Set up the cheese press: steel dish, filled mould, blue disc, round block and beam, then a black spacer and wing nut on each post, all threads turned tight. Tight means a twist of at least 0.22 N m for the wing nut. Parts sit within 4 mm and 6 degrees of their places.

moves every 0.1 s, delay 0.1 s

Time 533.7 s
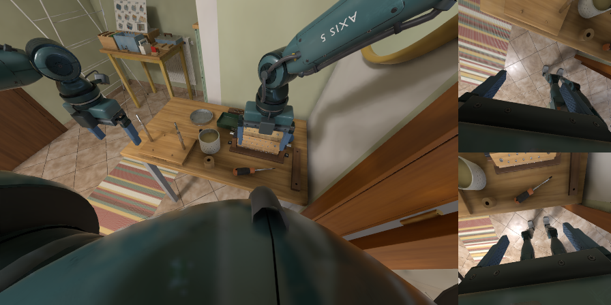C551 R518587326500600500598500482110e555483283 L413585330499600500598501482110e367524270

hold
B501501501
B504504503
B508509506
B513514509
B517518511
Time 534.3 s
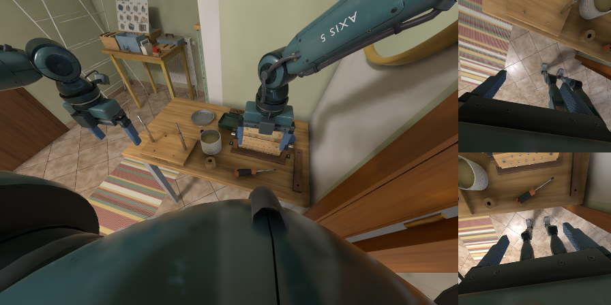C551 R518587326499600500598501482110e554483283 L413585330499600500598501482110e367524271

B520522514
B523526516
B526529518
B528531520
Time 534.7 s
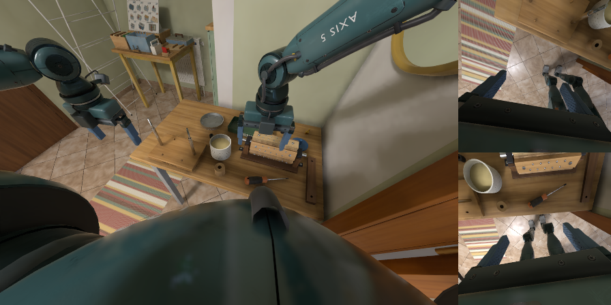C551 R518587326499600500598501482110e555483283 L413585330499600500598501482110e367524271

B530534522
B532536523
B533537523
B533537523
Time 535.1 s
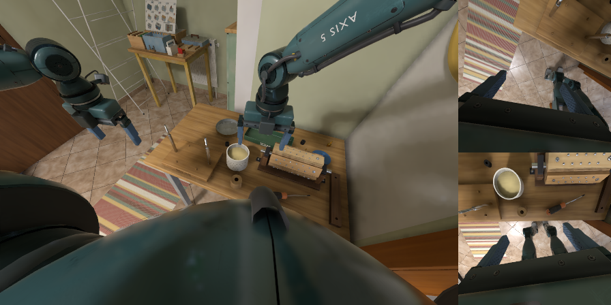C551 R518587326499600500598501482110e555483283 L413585330499600500598501482110e367524270

B533538524
B533537524
B532536523
B531535522
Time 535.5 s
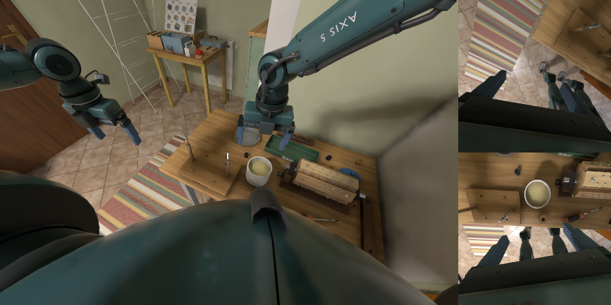C551 R518587326500600500598500482110e555483283 L413585330499600500598501482110e367524270

B529533521
B527530519
B524526517
B521523515
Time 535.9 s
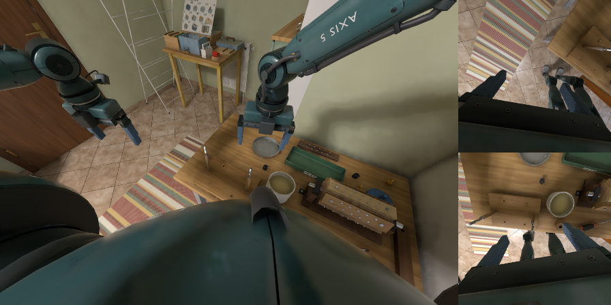C551 R519587326500600500598500482110e555483282 L413585330499600500598501482110e367524270

B518519513
B514515510
B510511507
B506507504
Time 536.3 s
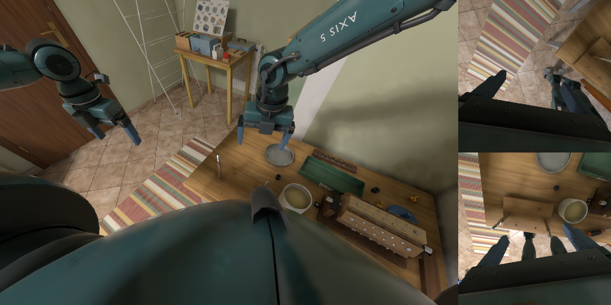C551 R519587326500600500598500482110e555483282 L413585330499600500598501482110e368524270

hold
hold
R502501500500500500493
R508508504500503500500e510507506
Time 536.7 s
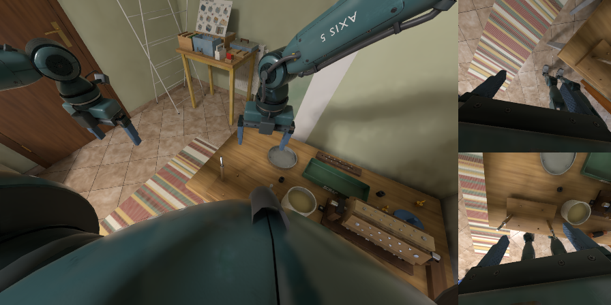C551 R518587326500600500598500482110e555483283 L413585330499600500598501482110e367524270

R516518508500506500483e520516513
R525527512500509500500e527524517
R532533515500511500485e532531518
R534536516500512500500e534535517
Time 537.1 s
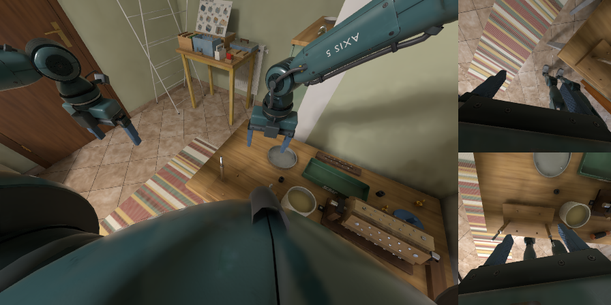C551 R525594330500600500596500473092e562490287 L413585330499600500598501482110e367524270

R534536517500513500484e533538514
R534536517500513500500e533540510
R534536516500512500484e532543507
R533535517501512499500e530544504
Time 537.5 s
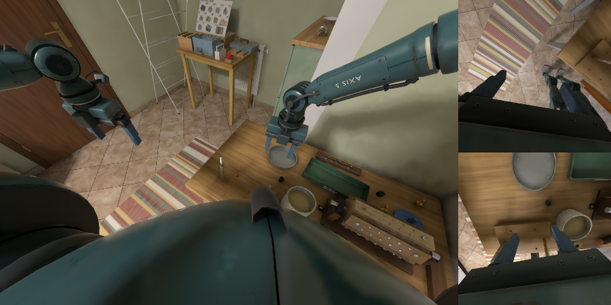C551 R540610337499600499589500455067e577507294 L413585330499600500598501482110e367524270

R533536517501512499485e527546501
R533536517500512500500e523546498
R533536517500512500486e519547496
R532534517501512500500e514547495 Le500500500
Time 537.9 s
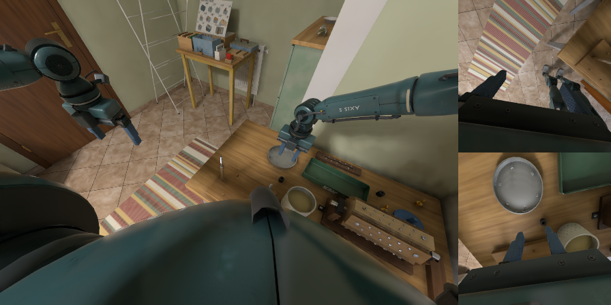C551 R556626345500600500579500439043e589527295 L413585330499600500598501482110e367524270

R530532515501511500492e509542494
R524525512500509500500e502530496
R516517509500506500500e498518498
R507509505501503500500
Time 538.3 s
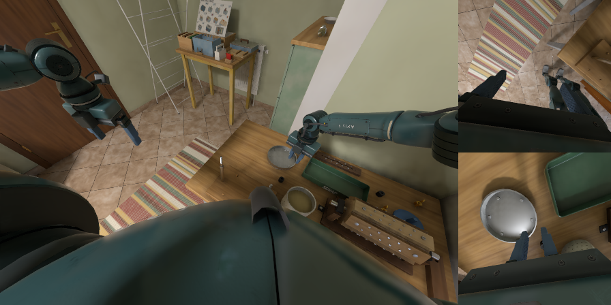C551 R569640351500600499568500426026e593545293 L413585330499600500598501482110e367524270

hold
hold
hold
hold
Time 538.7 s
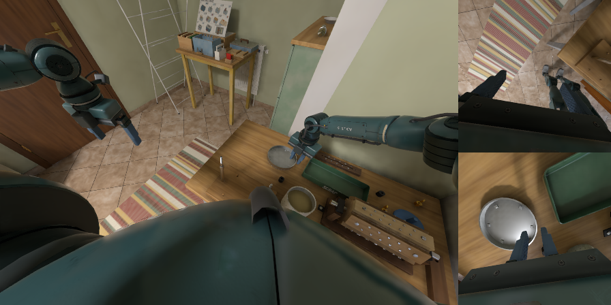C551 R571642352500600500566500424026e593548293 L413585330499600500598501482110e367524270

hold
hold
R500499501
R499499501
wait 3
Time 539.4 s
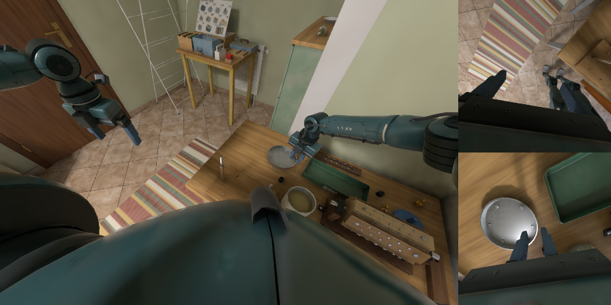C551 R571642353500600500566500425026e592547293 L413585330499600500598501482110e367524270

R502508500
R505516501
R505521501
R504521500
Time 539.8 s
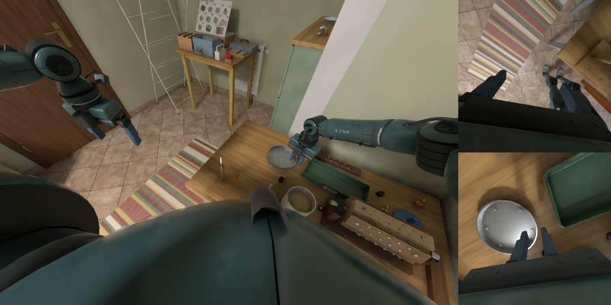C551 R572646353500600500566500424026e591550293 L413585330499600500598501482110e367524270

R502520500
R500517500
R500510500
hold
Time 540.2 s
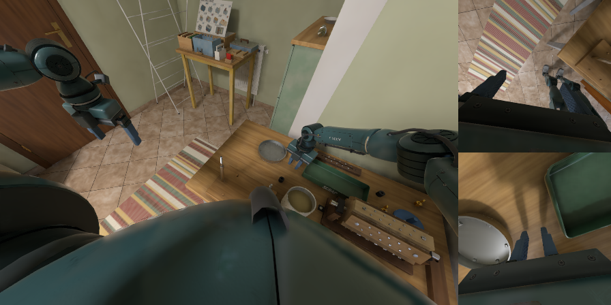C551 R573655353500600500566500424026e588557293 L413585330499600500598501482110e367524270

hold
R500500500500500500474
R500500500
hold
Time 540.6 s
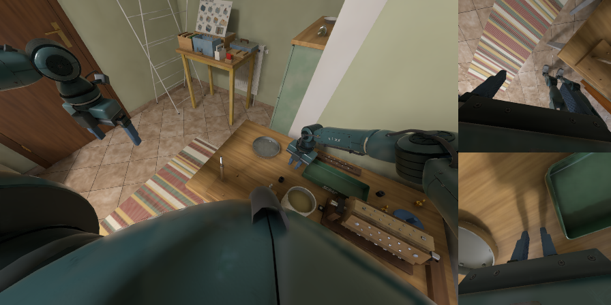C551 R573655353500600500566500424019e588557293 L413585330499600500598501482110e367524270

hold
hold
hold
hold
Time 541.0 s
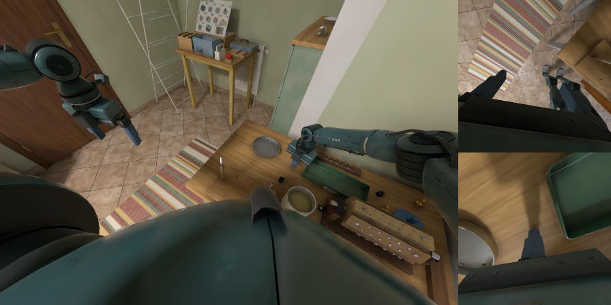C551 R573655353500600500566500424000e588557293 L413585330499600500598501482110e367524270

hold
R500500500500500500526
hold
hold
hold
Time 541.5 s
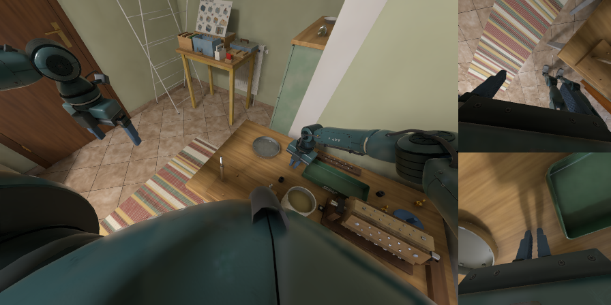C551 R573655353500600500566500424016e588557293 L413585330499600500598501482110e367524270

hold
hold
R500496500
R500488500
R500481500
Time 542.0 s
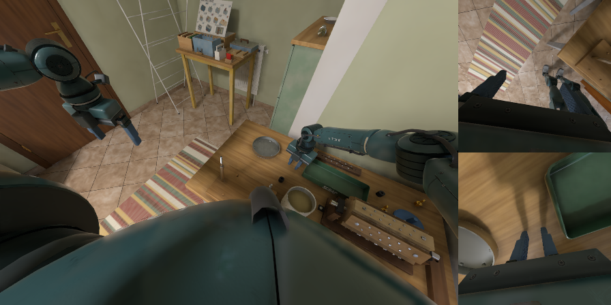C551 R573654353500600500566500424026e588557293 L413585330499600500598501482110e367524270

R501478500
R501479500
R500482500
R500488500
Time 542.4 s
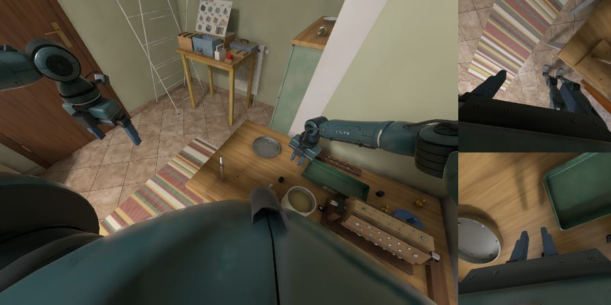C551 R573645353500600500566500425026e592550293 L413585330499600500598501482110e367524270

R500494500
hold
hold
hold
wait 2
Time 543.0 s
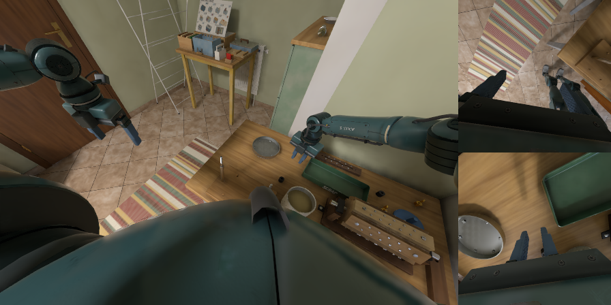C551 R573642353500600500566500424026e593548292 L413585330499600500598501482110e367524270

hold
R500493500
R500485500
R500479501
R500477500
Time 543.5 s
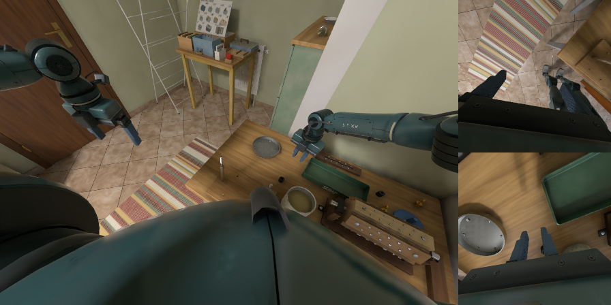C551 R573637353500600500566500425026e594546292 L413585330499600500598501482110e367524270

R500479500
R500485500
R500493500
R500498500
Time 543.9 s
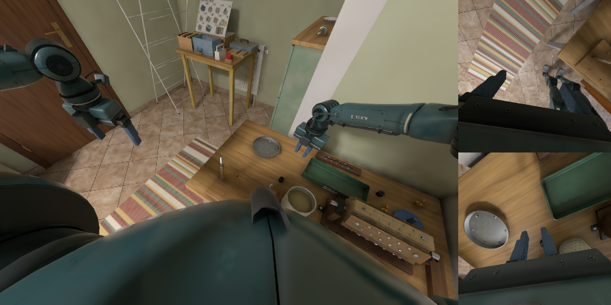C551 R573629353500600500566500425026e597541291 L413585330499600500598501482110e367524270

hold
hold
B501501501
B502501503
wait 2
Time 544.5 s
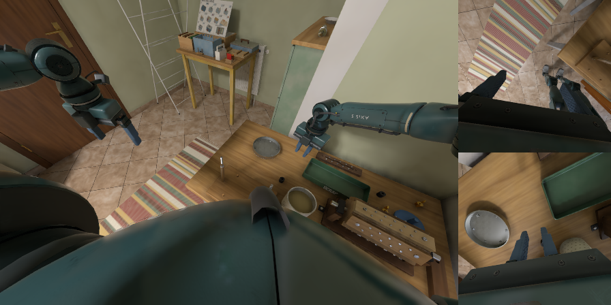C551 R573629353500600500566500425026e597541291 L413585330499600500598501482110e367524270

hold
hold
hold
hold
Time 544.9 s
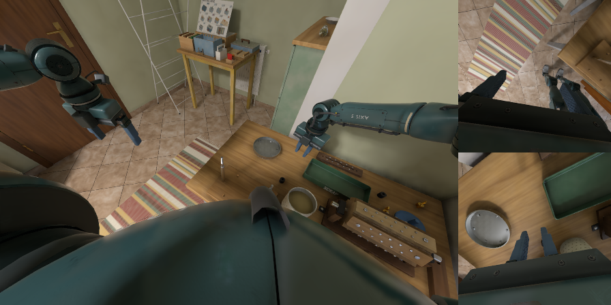C551 R573629353500600500566500425026e597541291 L413585330499600500598501482110e367524270

hold
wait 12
B501500501
hold
hold
